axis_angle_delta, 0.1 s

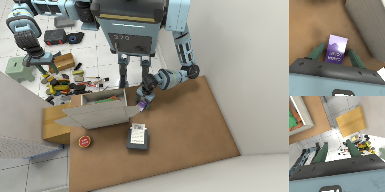R 347 -443 209, 19 3 -98, 17 -98 0, 60. L 421 105 22, 34 -20 -92, -49 -87 0, 79. Base. Camera 774 115 901, -43 0 -90, -8 100 4

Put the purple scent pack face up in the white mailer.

right position: 0.0 0.0 0.0
left position: 0.5 0.0 -0.6; rotation: 0.05 -0.54 -0.84 0.2; gripper: 5.1
base: 0.0 0.0 0.0
